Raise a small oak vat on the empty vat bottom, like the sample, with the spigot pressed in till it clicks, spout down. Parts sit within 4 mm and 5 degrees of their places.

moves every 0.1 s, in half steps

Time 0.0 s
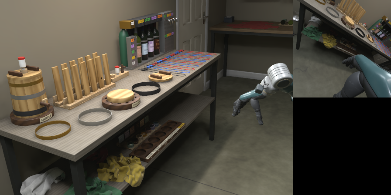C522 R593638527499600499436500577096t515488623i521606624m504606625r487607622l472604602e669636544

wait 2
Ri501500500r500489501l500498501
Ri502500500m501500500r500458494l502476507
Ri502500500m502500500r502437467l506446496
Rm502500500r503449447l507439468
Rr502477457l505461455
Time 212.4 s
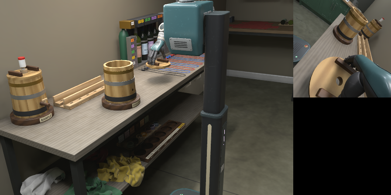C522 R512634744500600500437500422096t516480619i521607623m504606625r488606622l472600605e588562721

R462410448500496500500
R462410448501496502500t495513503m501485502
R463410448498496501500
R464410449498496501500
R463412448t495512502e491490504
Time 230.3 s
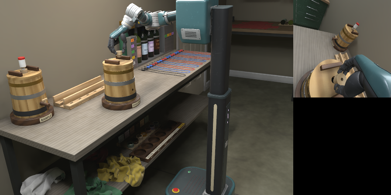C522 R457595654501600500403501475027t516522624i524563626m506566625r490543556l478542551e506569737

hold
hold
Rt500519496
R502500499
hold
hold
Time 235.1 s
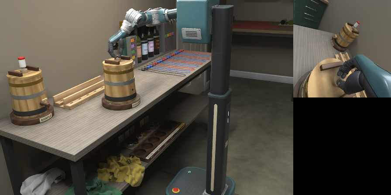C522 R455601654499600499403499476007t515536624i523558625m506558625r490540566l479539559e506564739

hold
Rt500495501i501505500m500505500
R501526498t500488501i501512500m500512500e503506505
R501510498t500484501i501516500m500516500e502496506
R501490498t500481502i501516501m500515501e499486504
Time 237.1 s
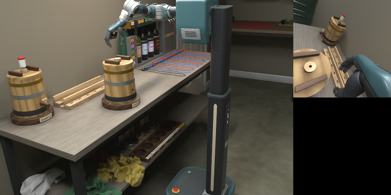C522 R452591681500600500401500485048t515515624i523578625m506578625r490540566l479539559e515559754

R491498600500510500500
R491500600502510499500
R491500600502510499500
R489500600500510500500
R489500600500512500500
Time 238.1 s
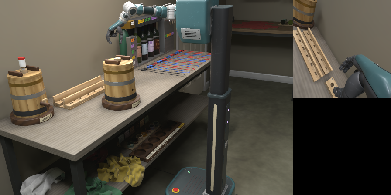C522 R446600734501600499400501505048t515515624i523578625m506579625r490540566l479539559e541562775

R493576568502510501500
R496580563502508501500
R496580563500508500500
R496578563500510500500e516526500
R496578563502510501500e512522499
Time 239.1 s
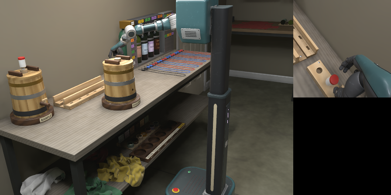C522 R443638766500600499402500519048t515515624i523578625m506579625r490540566l479539559e548577774

R501504502
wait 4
R501498496
hold
hold
R496514493
R493532489
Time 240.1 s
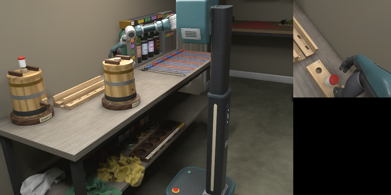C522 R442639766500600500402500519048t515515624i523578625m506579625r490540566l479539559e548578773

R493542489
R496542493502500499500t500503500i500497500m500497500
R501538496t500506500i500495500m500495500
R503532495i500495500m500495500
R501516498t500505500i500495500m500495500
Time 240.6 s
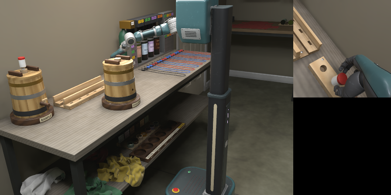C522 R441650765500600500402500519039t515520624i523574625m506574625r490540566l479539559e546583770

Rt500504500i500495500m500495500
Rt500504500i500495500m500495500
Rt500504500i500495500m500495500
Rt500504500i500495500m500495500
Rt500504500i500495500m500495500
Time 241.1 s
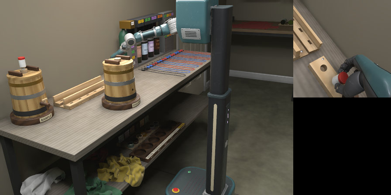C522 R441651765500600500402500519027t516525625i523566625m506567625r490540566l479539559e546583770

Rt499500500i500495500m500499500
Ri500495500m500501500
Rt500506499i500498499m500497499
Rt502515496i499496498m500493497r500500498l500500498
R501496498t502516496r500500497l501500497
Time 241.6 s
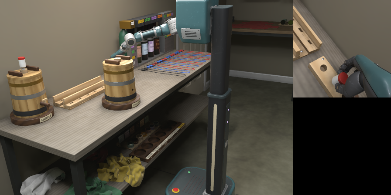C522 R441651765500600500402500519024t515526625i524563625m506566625r490540565l478539559e546583770

R501484498t502516496i499494498m500493497
R501468496i499493498m499492497r500500497l501501497
R501456496t501515496r500500497e499476511
R501446496l500500498
R501428489r500500497l500500498
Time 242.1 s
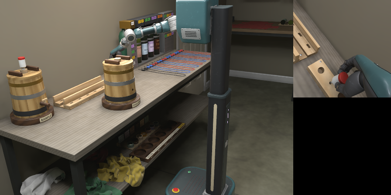C522 R441642765500600501402500519022t516527624i524563625m506566625r490540561l479540555e546579773

R503412479
R504406460r500501497l500501498
R508412442
R507414434t501516496i499492498m500491497l500501498e491466506
R507414434t501518495i499491498m500490497r499501499e485462504
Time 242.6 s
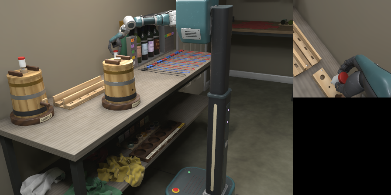C522 R443618754500600501402499519022t516527624i524563625m506566625r490541557l478541552e546571775

R509414433498498499500t501520494i499490497m500489496l500501499
R509414433t501521493r500501499
R509416431r500501499
R509416431i498491497
R508418428
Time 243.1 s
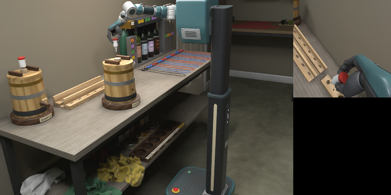C522 R446596737500600500402500519021t516527624i524562625m506565625r490542556l478542551e540561775

R509426423e465460486
R510440413
R514456403
R514476395t501518495i498492497m500490496r500501499
R513492393t501520494i498491497m500489496
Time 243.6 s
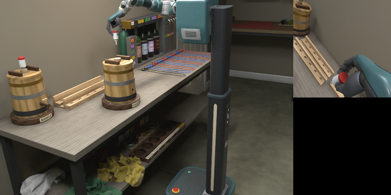C522 R449582713500600500402500519021t516527624i524562625m506565625r490543556l478542551e528554768

R513498393t501518495i499492497m500490496
R515500393t501520494i499491497m500489496
R515500393t500518495i499492497m500490496e447488448
R515500393t500515496i499494498m500492497
R515500393499500498500t500516496m500491497
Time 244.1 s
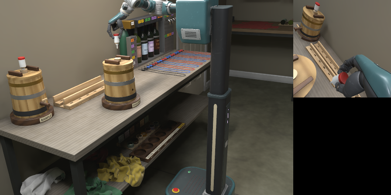C522 R453581685500600500402500519022t515527624i524562625m506565625r490543555l478542551e514551753

R515500391t501516496
R515500391t501518495i498493498
R516498396
R513498416e475426443
R510500442e488412462
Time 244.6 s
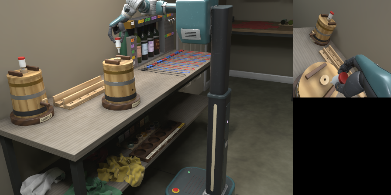C522 R457581658501600500402501519022t515527624i523562625m506565626r490543555l478542551e502544734

R505498472m500490496e497452482
Rt501519495i499492498
hold
hold
hold
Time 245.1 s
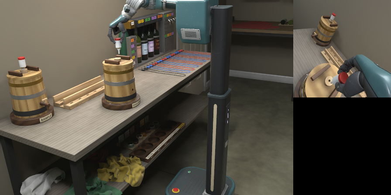C522 R457581655501600500402501519022t515527624i524562625m506566625r490543555l478542551e501538731

R503500497
hold
hold
R502500499
R502500501
hold
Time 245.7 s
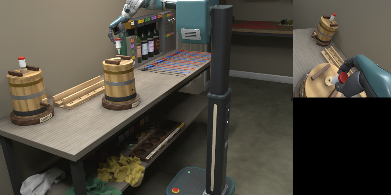C522 R458582655501600500402501519022t515527624i524562625m506566625r490543555l478542551e502538731

hold
hold
R495510495505500503500e498488492
R488520493507500504500e498474486
R490522492e498480486
R495518495502502501500e498496492
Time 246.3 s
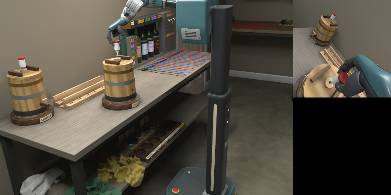C522 R456585654499600503402498519022t515527624i524562625m506566625r490543555l478542551e501535729

R498514499e497508497
R500512500t502519494m500489495
R502512499
R503510497
R503506497
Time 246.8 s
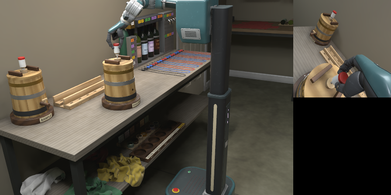C522 R455589654499600504402498520022t516527624i524562625m507565625r490543555l478542551e501537729

hold
hold
hold
R502508499
R502518499
R502524499
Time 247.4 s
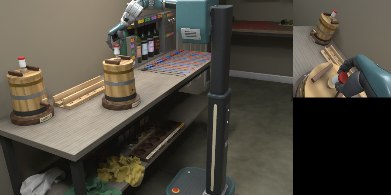C522 R455591654499600504402498519022t516527624i524562625m507565625r490543555l478542551e501538729

R501520498
R501512498
Rt502520494i498491497m499489496
Rt502521494
hold
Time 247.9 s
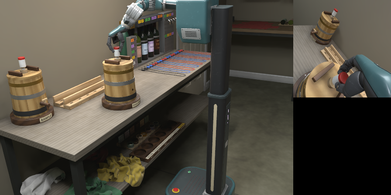C522 R455593654498600504402498519021t516527624i523562625m506565625r490543555l478542551e500539729

Rt501516496i499493498m500492497
Rt500505499i500498499m500497499
R501502498t500499500i500501500m500501500
R501500498t500499500i500501500m500501500
R503498497t500499500i500502500m500502500
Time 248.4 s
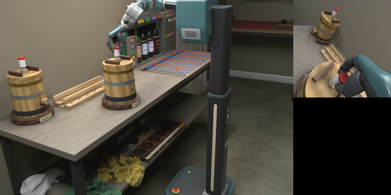C522 R455593654499600504402498519025t515525625i524563625m506567625r490543555l478542551e500539729

R503498497t500498500i500503500m500502500
R503496497t500495500i500508500m500506500r500499501l500499501
R502482499t500490500i500513500m500511500r500499502
R502464499t500491500i500512500r500498506l501498505
R502444501501498502500m500506500r500499504l501499503
